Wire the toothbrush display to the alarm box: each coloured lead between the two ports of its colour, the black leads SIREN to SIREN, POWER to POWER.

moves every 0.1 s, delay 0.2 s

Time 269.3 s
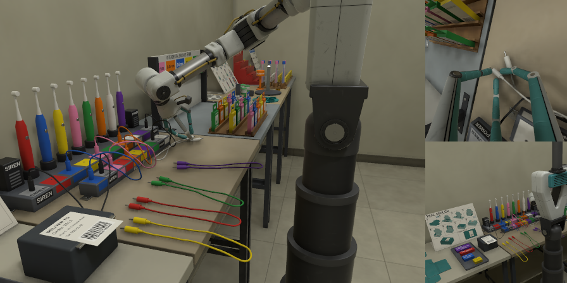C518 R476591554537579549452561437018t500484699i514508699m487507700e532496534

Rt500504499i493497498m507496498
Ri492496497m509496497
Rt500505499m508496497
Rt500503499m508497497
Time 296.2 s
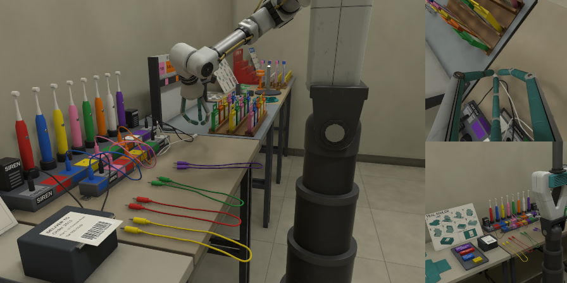C518 R487575548508585553491553416011t500488699i510506700m490506699e558478545

R502495461494478501500
R502496462494478501500
R500496463495478500500
R497497466497478501500
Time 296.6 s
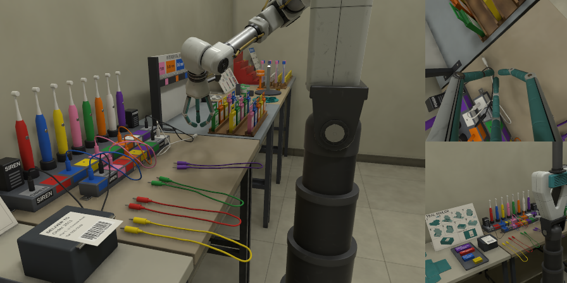C518 R487573534494588547514548413011t500488699i510506700m490506699e564477545

R494498469498477501500
R491499473499477502500
R490500476500477501500
R489501477501477502500
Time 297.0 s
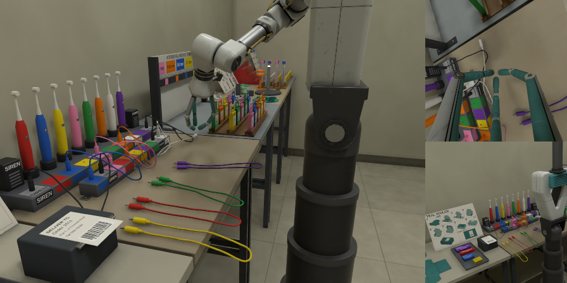C518 R484573523481589541537545419011t500488699i510506700m490506699e566478545

R488501477501477502500
R488501477501477502500e503498500
R488501478501477502500
R488501478501477502500
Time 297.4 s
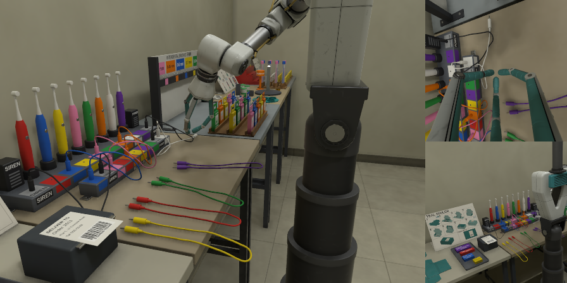C518 R480574515469589535557546432011t500488699i510506700m490506699e566478545

R487501478501478502500
R486501479501478502500
R482502481501478503500
R474506489503481505500
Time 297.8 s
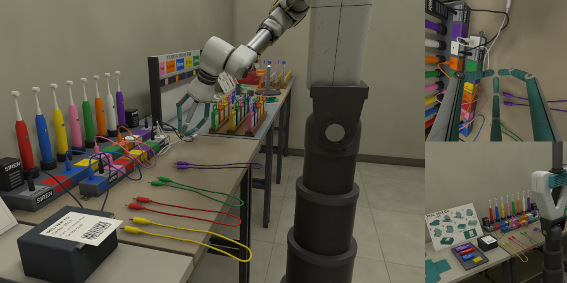C518 R473574506458587525573549453011t500488699i510506700m490506699e566478545

R466509497504485508500
R460512503505489510500
R460512506505492511500
R467509506505494509500
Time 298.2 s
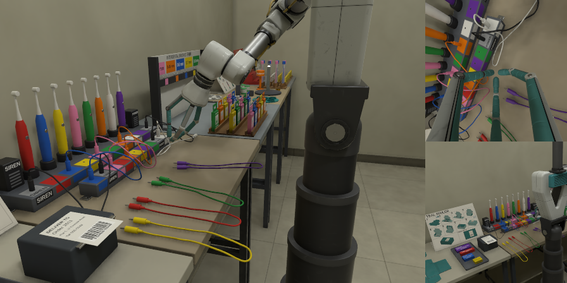C518 R464577503449584519578555469011t500488699i510506700m490506699e562481545

R477506504503496507500
R487502502
R495501500501499502500
hold
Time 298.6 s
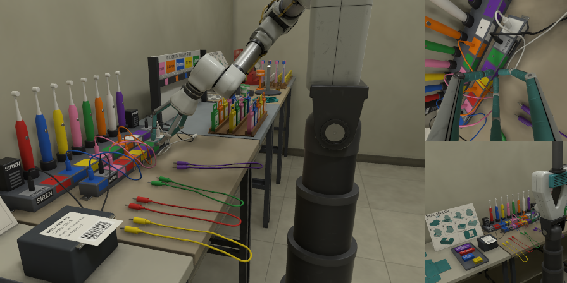C518 R452580505439577519574564477011t500488699i510506700m490506699e558484544

hold
hold
R504495499499501499500t500497500i503501500m497502500
R509490498498503497500t500495500i505503500m495503500e506490503
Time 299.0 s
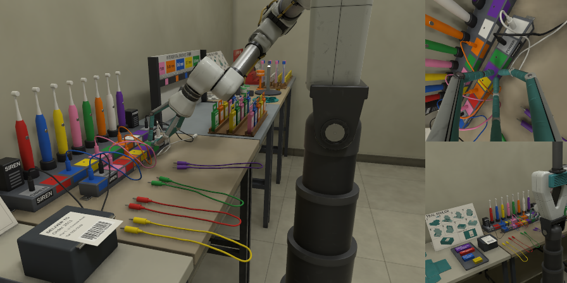C518 R451580505439576519573564478011t500488699i510506700m490506699e558485544

R518481497496506493500m496502500e509484504
R526474495495508489500
R532469495494511487500t500499500
R534469498494514487500
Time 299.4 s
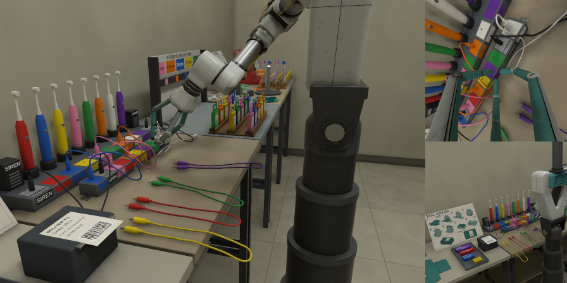C518 R457575505445581519576558471021t500483699i515509700m485508700e560480545

R529475505495518490500
R522483512498520494500
R515489517500522497500
R512491520501523499500
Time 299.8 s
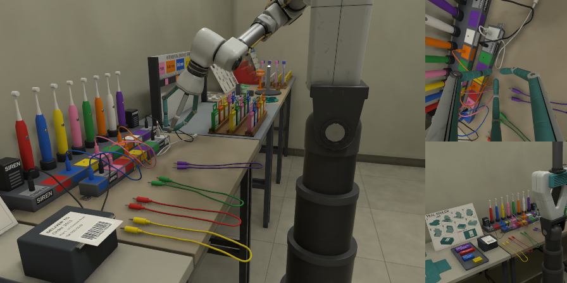C518 R468567507459588523575547453022t500483699i515509700m485508700e563476546

R510492521502523500500
R510492520502523500500
R510493520502522500500
R510493520502522499500
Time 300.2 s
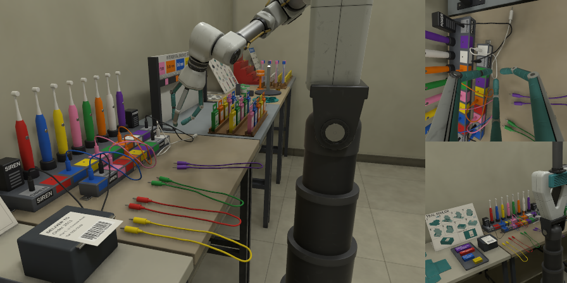C518 R472565515468588534560547435022t500483699i515509700m485508700e563475546

R510493521502523499500
R510492521502523499500
R510492521502523500500e496496500
R509493522502522500500e496495500
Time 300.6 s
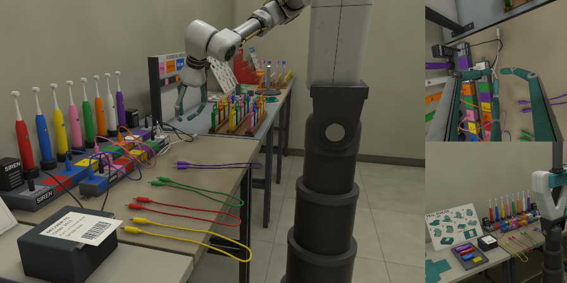C518 R477562524481588544538548421022t500483699i515509700m485508700e561475545

R507497522503522500500e493497500
R504503522504522500500
R500511522505522500500
R496516522506522501500
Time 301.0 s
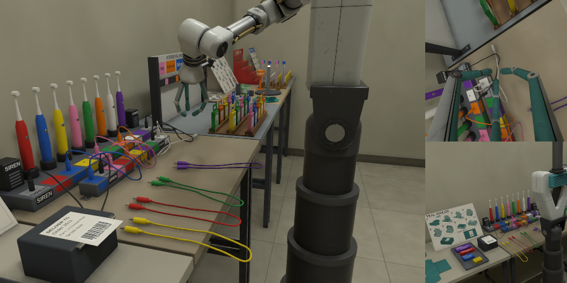C518 R480562532491586549519550416022t500483699i515509700m485508700e558474545

R493520523507522501500
R492522523507522501500
R492522521507520501500
R493519519506518501500
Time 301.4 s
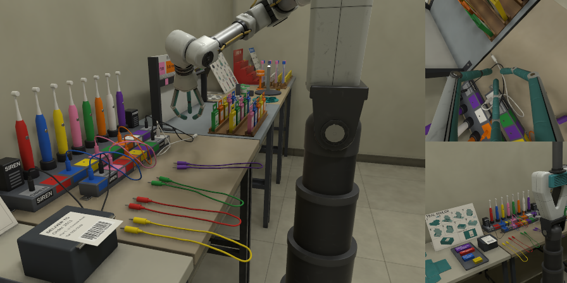C518 R478568541505583556496556417022t500483699i515509700m485508700e549478544

R494514514505513501500
R497509510503509501500
R499504505502505500500
hold
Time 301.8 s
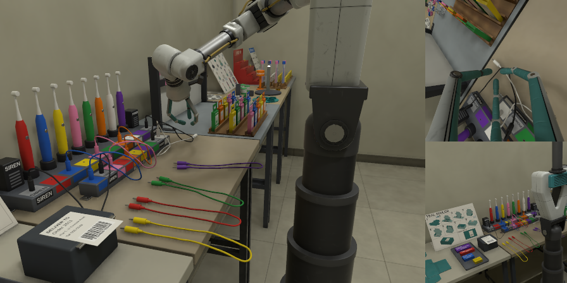C518 R477574547515579559481561423022t500483699i515509700m485508700e542482541

R500499499
hold
hold
R503501505
R506504512500501501500
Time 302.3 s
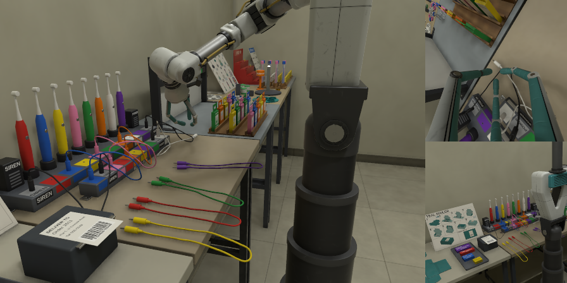C518 R477575547516579559479562424022t500483699i515509700m485508700e541482541

R510508524500503501500
R513513532500504500500e514497504
R512519530
R509524521501502500500
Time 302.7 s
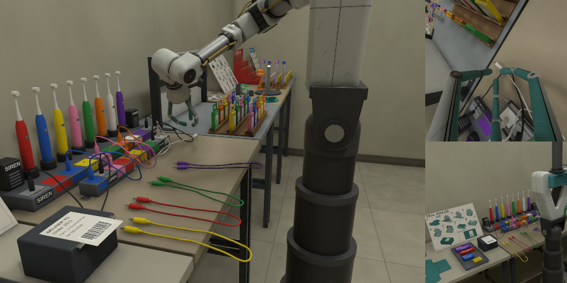C518 R479577553517579559477561424022t500483699i515509700m485508700e544482542

R504526508
R501525501
R500520497
R500515497
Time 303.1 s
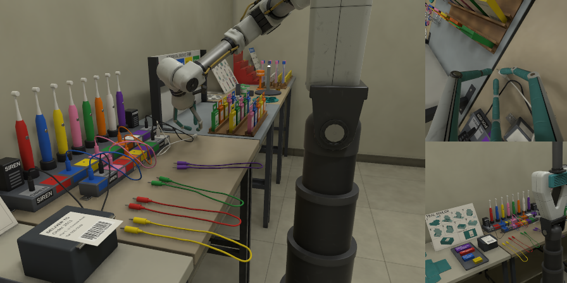C518 R481585560519579559476562425022t500483699i515509700m485508700e544485541

R500508497
hold
hold
R501499499
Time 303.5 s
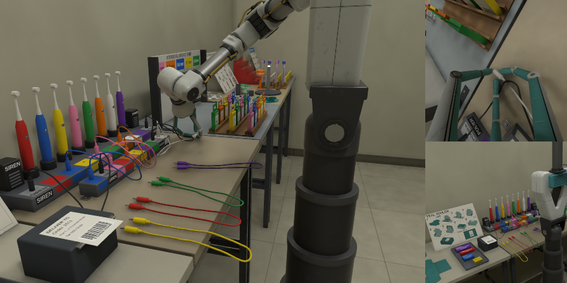C518 R481591559519579559476562425022t500483699i515508699m485508700e543487540

hold
Rt500502500i497499500m503499500
R501499500t500505500i496498500m505498500
R501500500i496498500
Rt500502499i496498499m504498499
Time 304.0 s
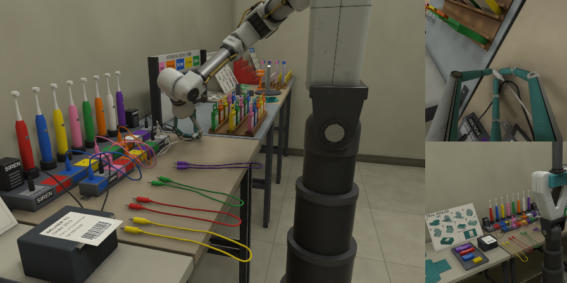C518 R481591559519579559476562425017t500485699i513507699m487507700e543487540

Rt500505498i492496497m508496497
hold
hold
hold
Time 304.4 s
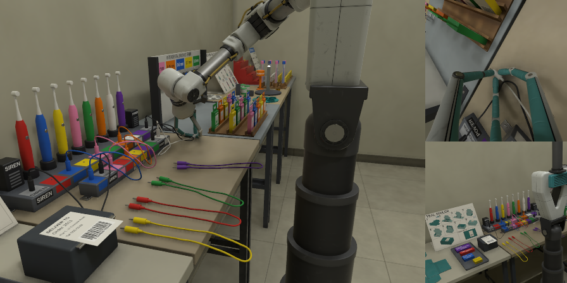C518 R481591560519579559476562425010t500490698i511505699m489505699e543487540

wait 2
R501497499
R501494499
R502489498499499500500
R506481496498496500500
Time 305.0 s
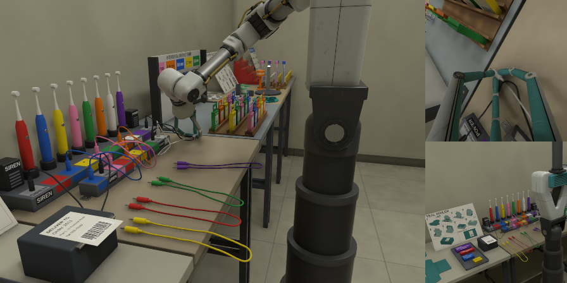C518 R481591560519579559476562425009t500491698i511505699m489505699e543487541

R511474494497493500500
R516468492496490499500
R518466491495489499500
R515470492495490499500
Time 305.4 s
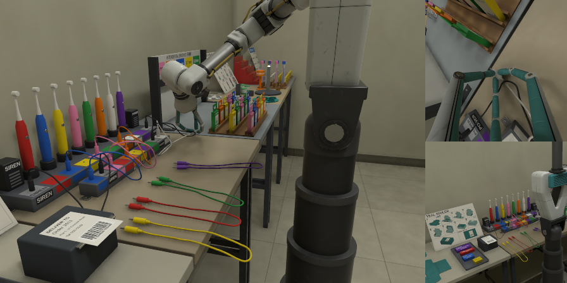C518 R484584558515580558481559422009t500491698i511505699m489505699e550483543

R512478493496492500500
R506487495498495500500
R503493497
hold
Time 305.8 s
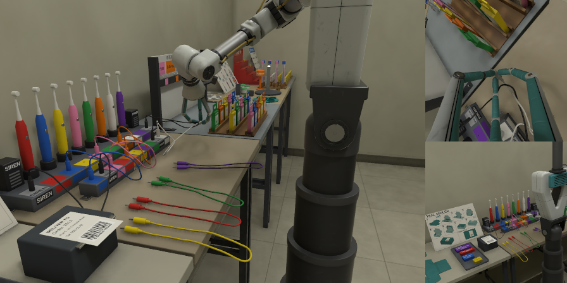C518 R488576556509583555490555417009t500491698i511505699m489504699e560478545

hold
hold
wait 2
R500498495500498500500
R500497491499495500500
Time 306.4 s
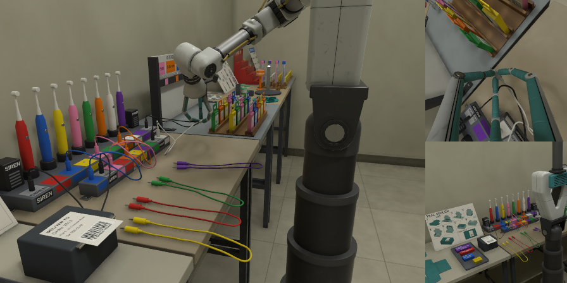C518 R488575556509583555490555417009t500491698i511505699m489504699e560478545

R499496482498490500500
R498495475497485500500
R497494469496480501500e512494501
R496494465496478501500
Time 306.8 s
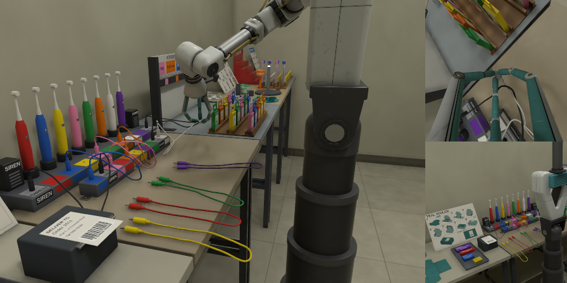C518 R487575551503584554499554416009t500491698i511505699m489504699e562477545

R496493464496477501500
R496493463496477501500
R496493464496477501500
R495494464496477501500
